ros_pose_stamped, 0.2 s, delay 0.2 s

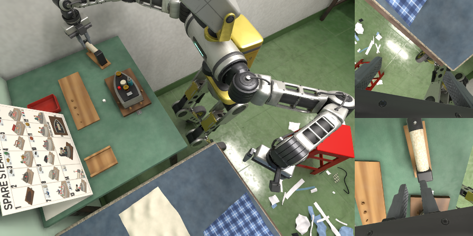R 527 -355 162, 0 0 -100, -93 -37 0, 23. L 89 479 146, 0 0 -100, 57 -82 0, 110. Base. Camera 410 498 863, -16 -40 -90, -92 40 -1
right_pose: {position: {x: 0.5273, y: -0.3548, z: 0.1620}, orientation: {x: -0.828, y: 0.561, z: 0.000, w: 0.000}}
right_gripper: {position: 0.0226}
left_pose: {position: {x: 0.0887, y: 0.4786, z: 0.1465}, orientation: {x: 0.954, y: 0.300, z: -0.001, w: 0.001}}
left_gripper: {position: 0.1100}
base: {forward: 0.0000, left: 0.0000, turn_left: 0.000}

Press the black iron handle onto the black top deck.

right_pose: {position: {x: 0.5282, y: -0.3545, z: 0.1615}, orientation: {x: -0.828, y: 0.560, z: 0.000, w: 0.000}}
left_pose: {position: {x: 0.0896, y: 0.4787, z: 0.1463}, orientation: {x: 0.954, y: 0.300, z: -0.001, w: 0.001}}
base: {forward: -0.0238, left: 0.0011, turn_left: -0.010}
